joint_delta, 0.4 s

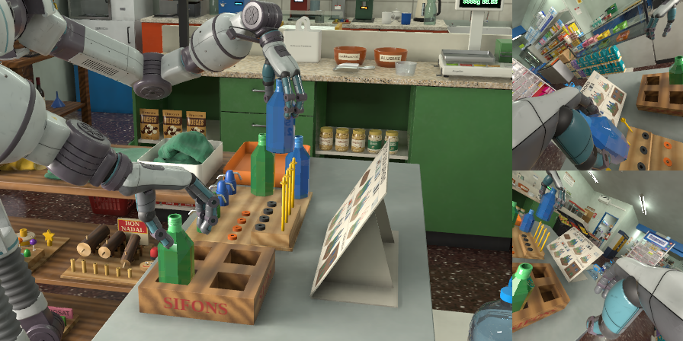R joints 41 105 -64 129 3 -9 83, 481 -446 255, 30 10 -95, 89 32 32, 49, tips 22 23 153, 30 93 154, 6 93 154. L joints 63 36 -38 99 71 -83 -15, 712 126 346, 0 0 -100, -52 85 0, 66, tips 22 -15 153, 34 -101 155, 9 -102 155. Torso joints 554. Camera 538 -1571 743, 6 95 -32, 100 -6 1

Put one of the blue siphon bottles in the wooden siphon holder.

R502500498500499500501501t500500500i500500500m500500500 L508439460550448489596485t502469495i499516498m499516497
